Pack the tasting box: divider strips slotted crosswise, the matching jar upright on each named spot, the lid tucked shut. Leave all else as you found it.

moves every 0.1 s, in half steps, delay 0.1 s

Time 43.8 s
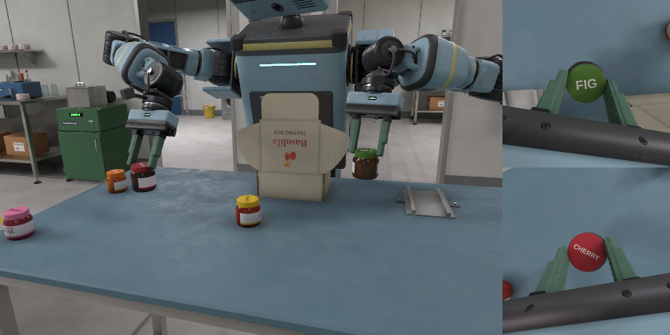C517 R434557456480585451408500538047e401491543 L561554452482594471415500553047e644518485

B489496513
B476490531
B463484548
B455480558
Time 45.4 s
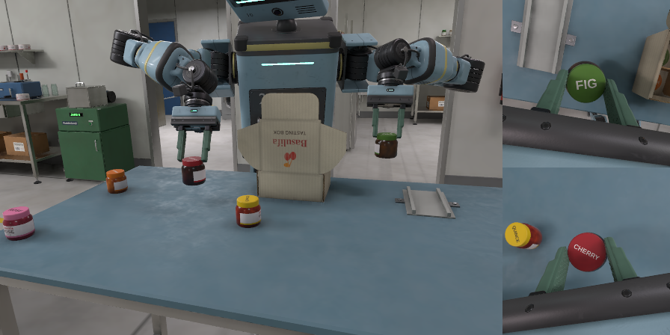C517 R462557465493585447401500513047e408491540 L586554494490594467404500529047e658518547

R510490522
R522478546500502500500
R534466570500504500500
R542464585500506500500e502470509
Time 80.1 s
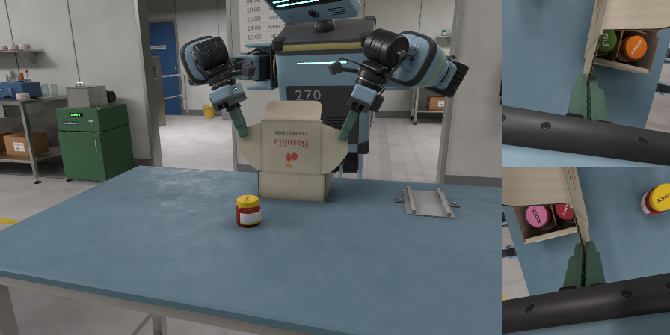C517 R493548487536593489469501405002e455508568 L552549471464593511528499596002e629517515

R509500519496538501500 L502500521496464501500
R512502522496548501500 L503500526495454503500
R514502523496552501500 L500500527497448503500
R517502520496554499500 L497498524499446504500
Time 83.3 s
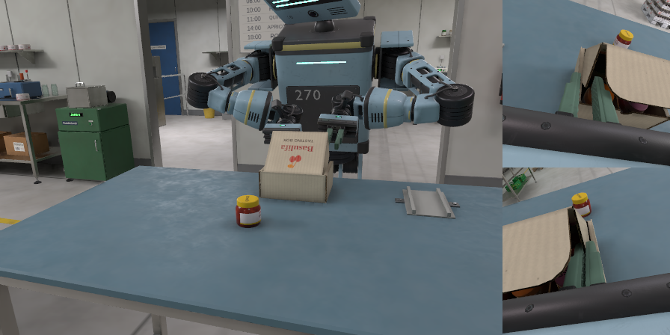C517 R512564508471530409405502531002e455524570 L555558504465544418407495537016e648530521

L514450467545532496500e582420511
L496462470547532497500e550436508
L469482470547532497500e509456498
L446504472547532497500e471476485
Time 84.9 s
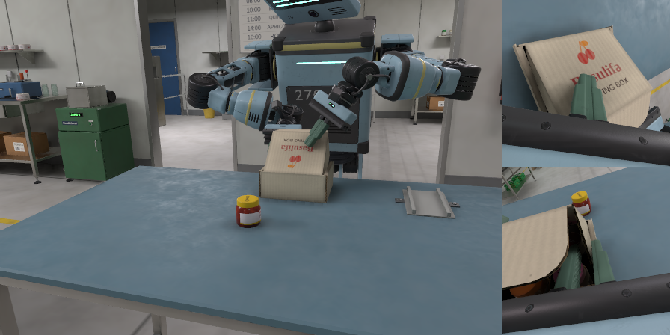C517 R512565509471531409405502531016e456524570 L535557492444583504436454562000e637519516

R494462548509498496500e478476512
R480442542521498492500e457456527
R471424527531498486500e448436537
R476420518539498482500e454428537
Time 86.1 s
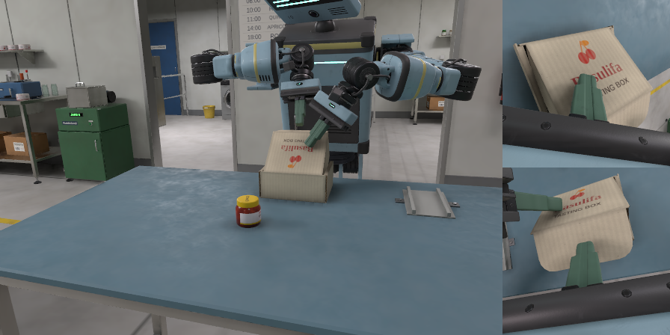C517 R532546515491582443405510530000e462507564 L535557492444583504436454562000e637519516

R500502500
R498500499500500500500
hold
R500512500 L501502502
R500528500 L501504504
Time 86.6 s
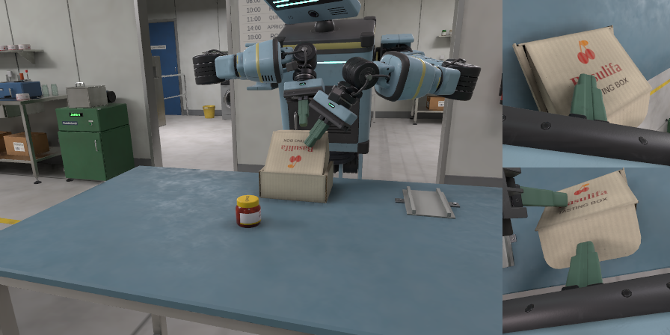C517 R533546515492583444405511529000e463508563 L535557492444583504436454562000e637519516

R499538496495502503500 L501504504
R498540491484502504500 L501504504
R499540489479502507500 L501504504
R498538485479502507500 L499504504
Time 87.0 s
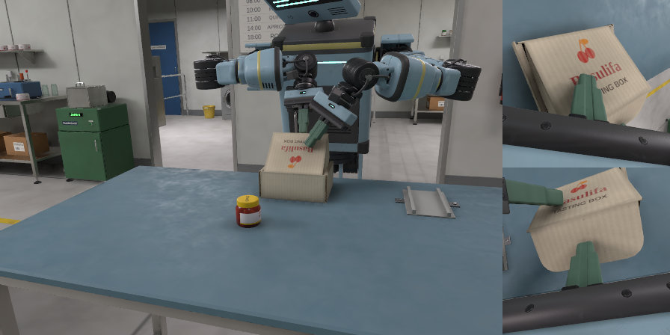C517 R533553514490580440405510530000e464512563 L535558493444583504436454562000e638520516

R495536480484502504500 L500506506
R494538477491500502500e502516501 L500510508
R497538489 L501516511
R501538502 L501520513
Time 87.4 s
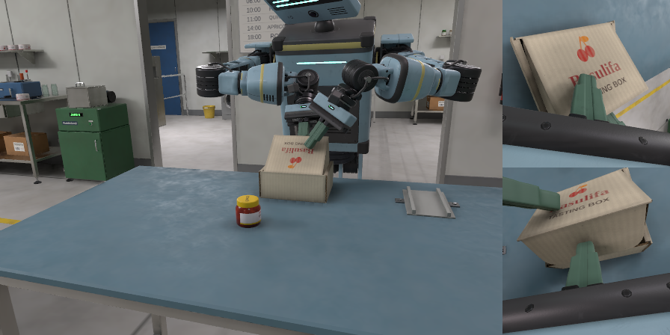C517 R533562510487572432405511529000e465518563 L535559494444583503436454562000e639521516

R504530516 L501520511
R506518523 L500516506
R503508518 L501510504
R502502509
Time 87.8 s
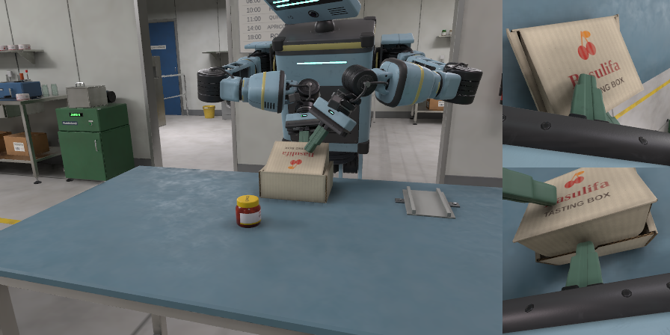C517 R533568513487572432405511530000e465521563 L536562496444583503436454562000e639522517

hold
hold
R487492517 L499514504
R468482532502498501540e465482519 L500524506
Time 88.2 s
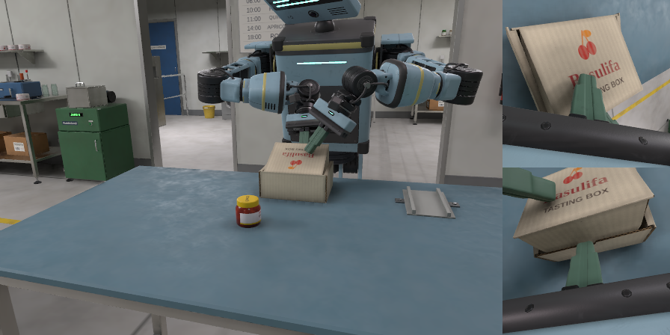C517 R533567516487572432405511530000e464521564 L536564496444583504436454562000e639523517

R440472526512492501540e435464537 L500528506
R418466512522484502540e415452557 L499526504
R404464499530480503540 L499526504
R402464492532478503540 L498522501
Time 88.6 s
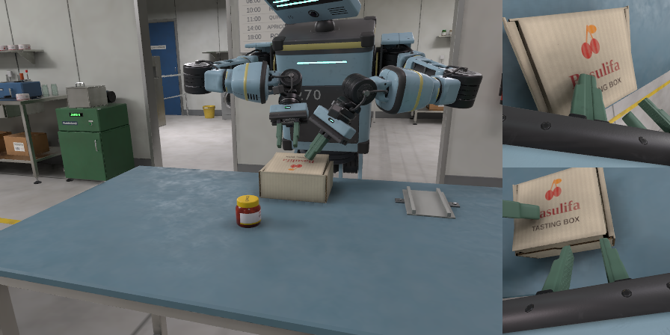C517 R517561519492580441402505521051e448512574 L536569498444583504436454562000e640525518

R405464489533478501529 L500518500
R412466489531480501500 L498516499
R431472493525484501500
R454482495518488503500
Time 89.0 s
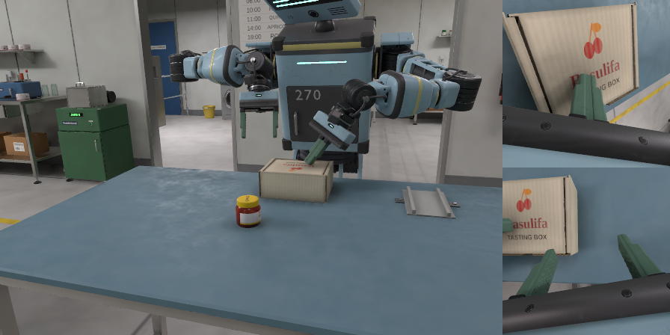C517 R499553517498591459400502507080e438505586 L536571498444583504436454562000e640527518

R476492497
R492498498502498501500
hold
hold
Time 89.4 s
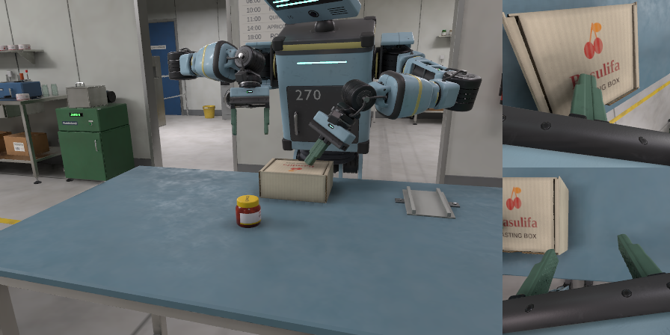C517 R496552517499593462400501504080e437505587 L536571498444583504436454562000e640527518

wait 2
L500482500e501482496
L506460500499500498540
L530448498491494489540
L556450500485488481540
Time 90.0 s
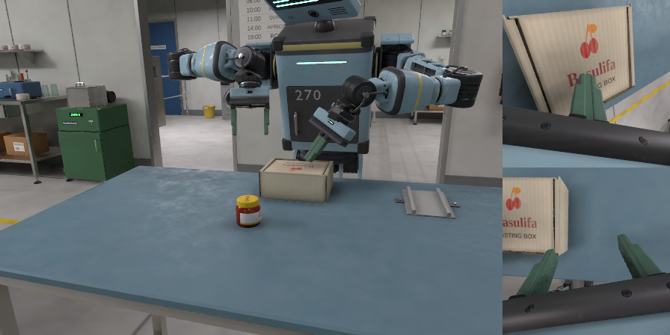C517 R496552517499593462400501504080e437505587 L537566497446584503435456562010e642521517

L578458498478484475540
L588468496475482470540
L590474497474482467534
L584476497475484470500
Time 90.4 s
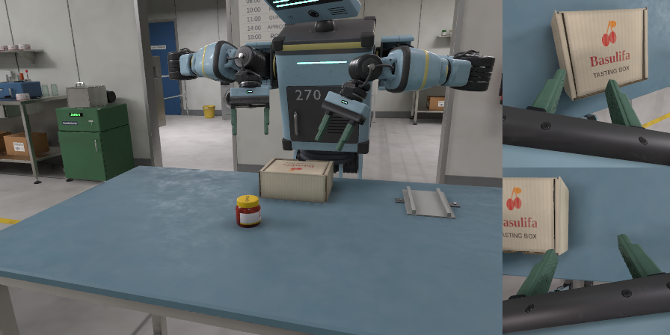C517 R496552517499593462400501504080e437505587 L552558497461591485423477560061e649513518

L567480499481488478500e527466508
Re500492500 L546488499488492484500
L523494500
L506498500499498498500
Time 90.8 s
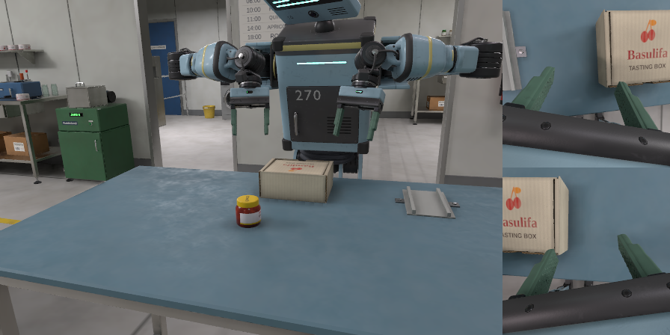C517 R496552517499593462400500504080e437504587 L567554497479593468416500554080e655506520

hold
hold
hold
hold
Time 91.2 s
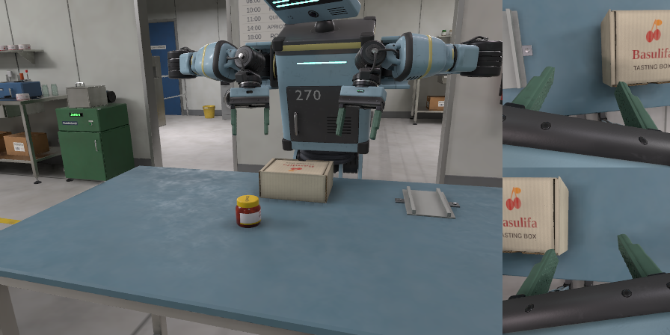C517 R496552517499593462400501504080e437504587 L567554497480593468415500553080e655506520

hold
hold
hold
hold
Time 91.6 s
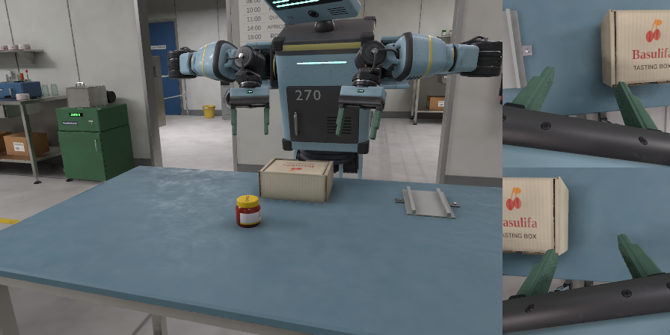C517 R496552517499593462400501504080e437504587 L567554497480593468415500553080e655506520

hold
hold
hold
hold
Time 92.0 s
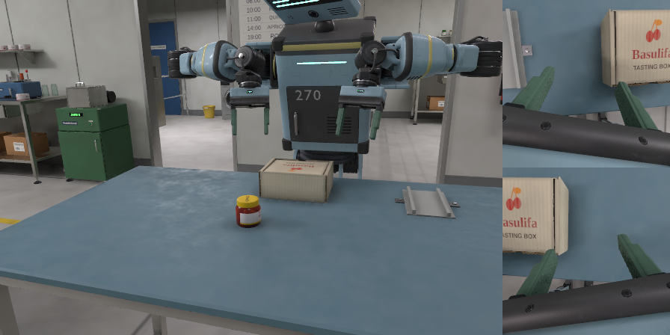C517 R496552517499593462400501504080e437504587 L567554497480593468415500553080e655506520

done
